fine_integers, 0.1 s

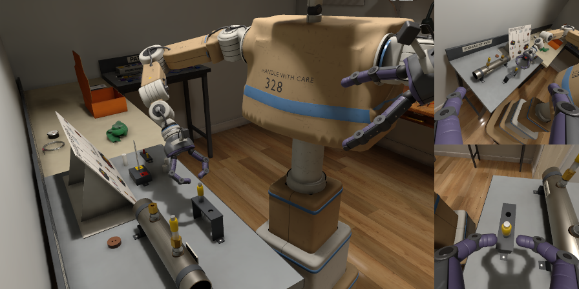R 335 -162 135, 12 71 -69, 98 -17 0, 26, tips 0 -21 130, 0 21 131. L 347 271 455, 21 -80 -56, -81 -46 36, 126, tips 0 75 146, 0 -74 147. Base. Camera 858 495 660, -61 -65 -44, -71 70 -6
33536,-16238,13542,-19150,-16057,-8170,2596,0,-2143,13029,0,2113,13068,34715,27123,45532,20629,-9486,7681,12610,0,7457,14601,0,-7409,14653,0,0,0

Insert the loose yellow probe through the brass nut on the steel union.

33843,-14345,11893,-19155,-16053,-8175,2585,0,-2139,13037,0,2123,13060,34767,27158,45507,20628,-9489,7687,12610,0,7457,14601,0,-7409,14652,15,8,-1
